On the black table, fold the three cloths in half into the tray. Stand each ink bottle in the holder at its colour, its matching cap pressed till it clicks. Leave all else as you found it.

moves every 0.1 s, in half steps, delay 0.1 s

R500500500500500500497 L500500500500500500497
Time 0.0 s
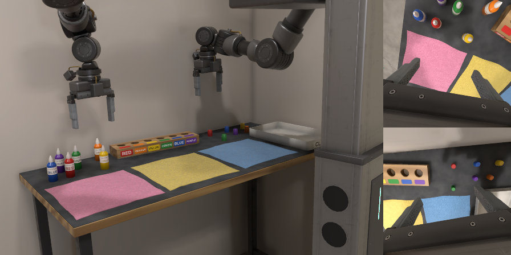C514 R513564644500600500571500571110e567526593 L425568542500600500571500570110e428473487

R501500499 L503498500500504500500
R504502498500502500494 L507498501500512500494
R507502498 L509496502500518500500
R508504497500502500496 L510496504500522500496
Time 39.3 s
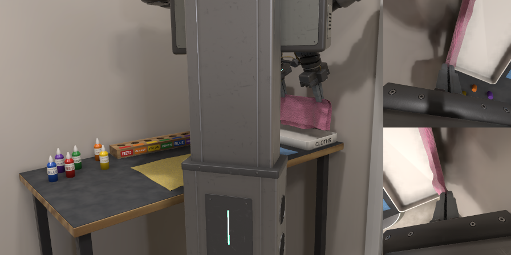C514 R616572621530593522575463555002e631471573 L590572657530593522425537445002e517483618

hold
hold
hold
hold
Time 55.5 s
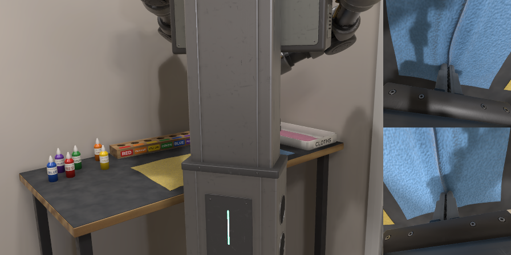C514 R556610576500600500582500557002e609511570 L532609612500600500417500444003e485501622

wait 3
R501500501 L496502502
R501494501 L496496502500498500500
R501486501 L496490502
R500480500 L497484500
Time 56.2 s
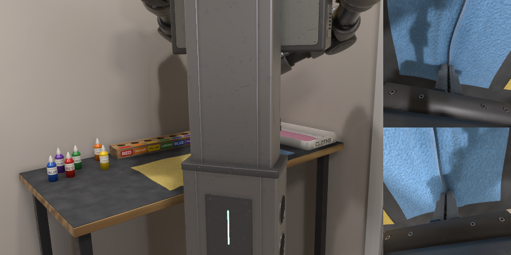C514 R556609576500600500582500557002e609511570 L532609612501600500417500444002e484500622

R500476500 L499476499
R501472499500498500500 L500472500
R503468500 L500468500500498500500
R503466500 L500466500
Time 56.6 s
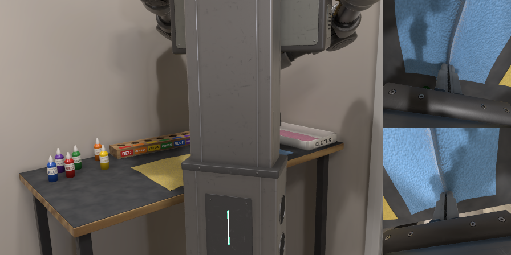C514 R556604577499600500582500557002e611508571 L531604613500600500418500443002e483498623

R501464501499500499500 L500464500
R501462501499498499500 L501462501
R501458501e503466511 L500458503
R503456503e502450515 L503456503
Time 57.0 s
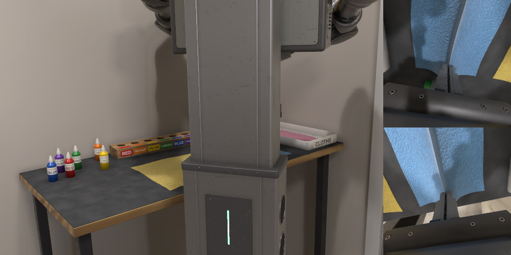C514 R557597577500600500581500558002e612503572 L531597613500600500418500442002e482493624

R506452503e498442517 L503452503500498500500
R509448505500500497500e501444514 L506448505501498499500
R509446508503500497500e503448511 L509446508
R512448511503500497500e502446510 L513448509503500497500
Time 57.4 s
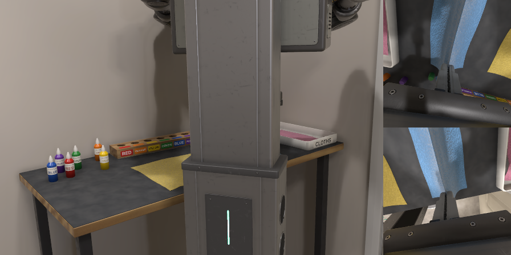C514 R558587578500600500581499558002e612492575 L532587613501600500419501442002e481486626

R516454512501498496500e502438510 L516454512503500497500
R522460515501498496500e502444507 L519460515503498497500
R528464520503498494500 L526466521504498496500
R535468527504500496500 L532468527505498494500
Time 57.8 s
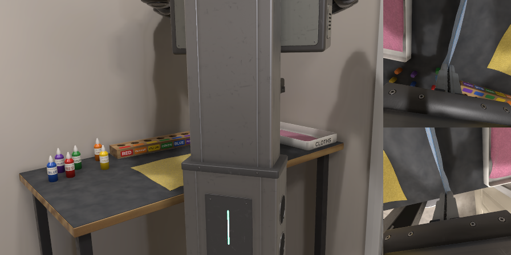C514 R561577580503600502581496559002e613481577 L535577616503600502419504441002e481479627

R543472534505500494500 L541472532505498494500
R551476539505498491500 L548476536507500493500e523482499
R553482540505498491500 L550482540507500493500e525484499
R551488542507500493500 L550488540505498491500e528490499
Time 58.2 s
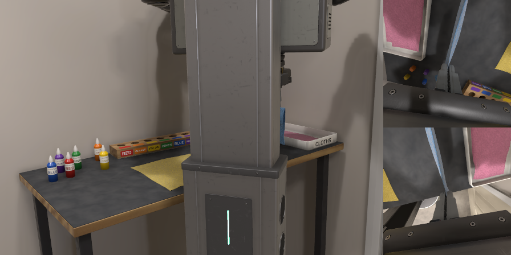C514 R570571587508600505580491559002e617474577 L543571622507600505420509441002e485475627

R550494537507500493500 L547496538505498491500
R550496537505500491500 L547496538507500493500
R547500535505500491500 L547498535507500493500
R547500535505500491500 L545500536507500493500
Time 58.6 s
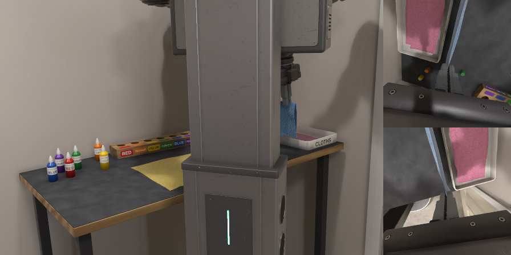C514 R580569595513599509579484559002e622471576 L554569630513599509421516441002e490474626

R548498536507500493500 L545500536507500493500
R548500536505500494500 L545500536507500493500
R545500533505500494500e511490497 L547500535505500494500
R544500532504500493500 L545500533505500494500
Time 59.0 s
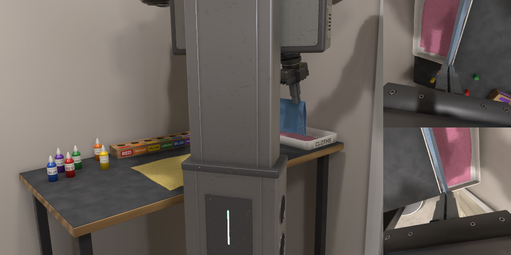C514 R590569602518598513578478558002e626470575 L563569638518598513422522442002e496475625

R542500531504500493500 L543500534505500494500
R541500532505502494500 L541500532507500493500
R541500529505500494500 L538500529505500494500
R539500528505500494500 L537502528505500494500
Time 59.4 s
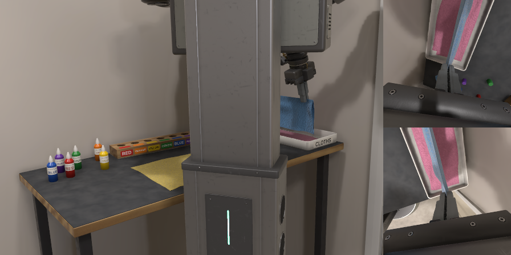C514 R599569609522596516577473557002e628469574 L573569645522596516423527442002e503477624

R537502525504500493500 L537502525504500493500
R532504524503500494500 L534502525505500494500
R529506521504500496500 L531504526504500496500
R529506521504500496500 L528506523504500496500
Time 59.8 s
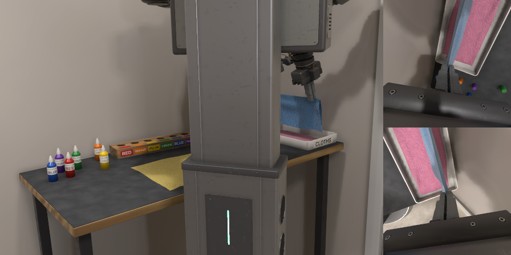C514 R607570615526595519576468556002e629470574 L580570650526595519424532443002e508479622

R529506519504500496500 L526506519504500496500
R525504517 L523504516
R519502515503500497500 L519504515503500497500
R518502513503500497500 L516504515503500497500
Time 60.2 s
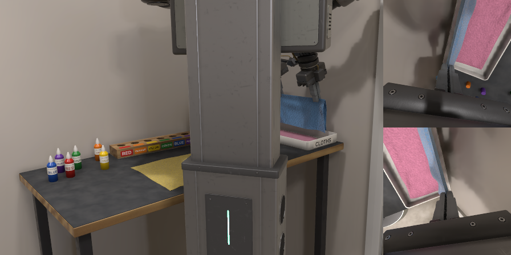C514 R612571619528594521575465556002e631471573 L586571654528594521425535444002e513481620

R513502509503500497500 L513504512503500497500
R510502507 L512502508
R507502504
L501500501
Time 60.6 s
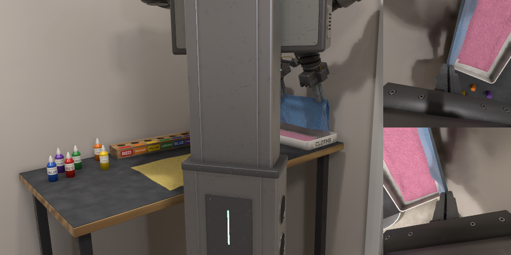C514 R615572621530593522575463555002e631472573 L589572657530593522425537445002e516483618

hold
hold
hold
hold
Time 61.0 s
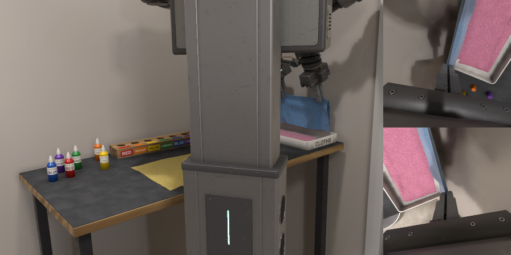C514 R616572622530593522575463555002e631472573 L589572657530593522425537445002e517483618

hold
hold
hold
hold
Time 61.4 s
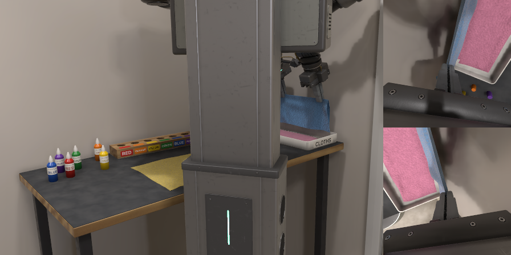C514 R616572622530593522575463555002e631472573 L589572657530593522425537445002e517483618

hold
hold
hold
hold
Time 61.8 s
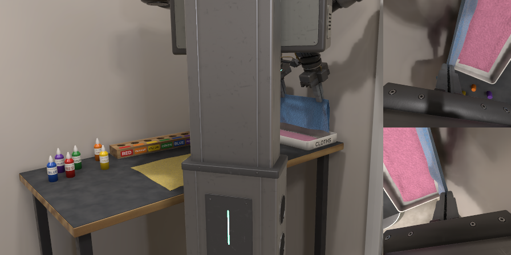C514 R616572622530593522575463555002e631472573 L589572657530593522425537445002e517483618

hold
hold
hold
R499504499 L500506500
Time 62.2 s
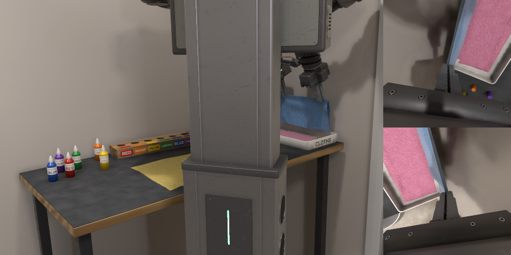C514 R616572622530593522575463555002e631472573 L589572657530593522425537445002e517483618

R500512497500502497500 L500512500
R500516497 L500516500
R500518500 L501516501501502499500
R500520500 L501520501
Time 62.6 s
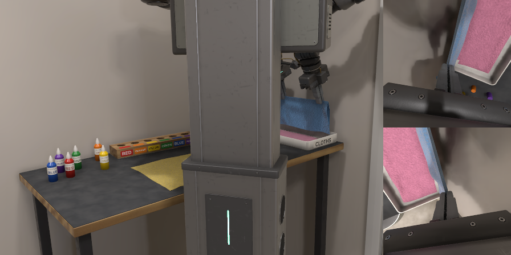C514 R616574621531592522575462554002e630473573 L589574657530593522425537445002e517485618

R500522497 L500522500
R500522497 L500522497
R499524499 L499522499
R497524497 L497524500
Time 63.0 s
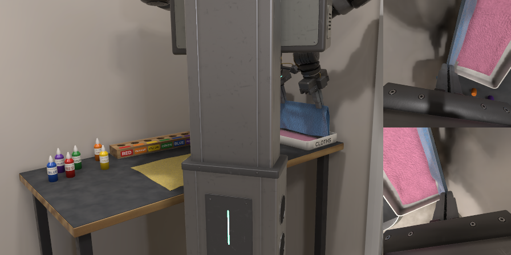C514 R616578621531592522575462554002e630477574 L589578657530593522425537446002e518488617

R494524495 L493524496
R488520489 L487520491e489506503
R482516487 L482516487e482500508
R479514484 L479514484
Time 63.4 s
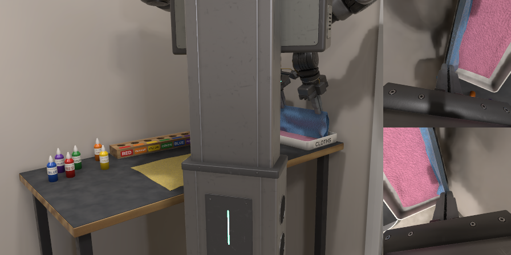C514 R614583620531593522575462554002e628481574 L588583656530593522425537446002e517491616

R478516483499500501500 L478516483
R478516485 L478516485499500501500
R479518484499500501500 L481518485
R479518484499500501500 L481520485497498503500
